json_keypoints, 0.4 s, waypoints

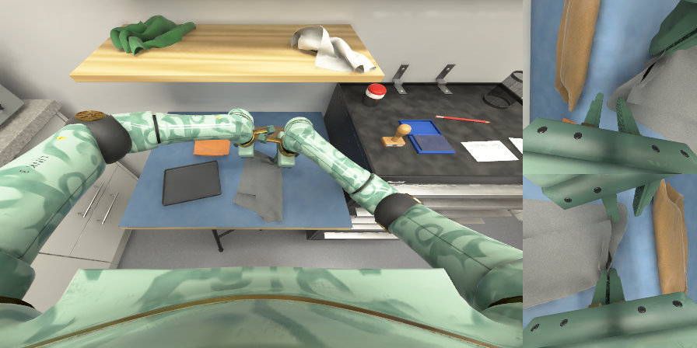R 523 -60 850, 30 19 -93, 95 0 31, 2. L 570 36 854, 38 -12 -92, -92 1 -39, 25. Base. Head 0 58. Camera 128 0 1381, 53 0 -85, 0 -100 0
{"right": {"points": [486.6, -83.4, 961.6, 512.4, -60.4, 846.2, 533.8, -60.3, 853.2]}, "left": {"points": [524.4, 50.9, 963.8, 549.7, 36.6, 845.3, 590.8, 36.3, 862.5]}, "base": [0.0, 0.0, 0.000], "head": [-0.001, 1.013]}

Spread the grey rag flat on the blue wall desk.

{"right": {"points": [486.3, -83.2, 961.8, 510.7, -60.2, 845.9, 535.0, -60.1, 853.8]}, "left": {"points": [506.3, 71.7, 990.6, 530.3, 54.1, 872.2, 571.7, 54.0, 889.0]}}
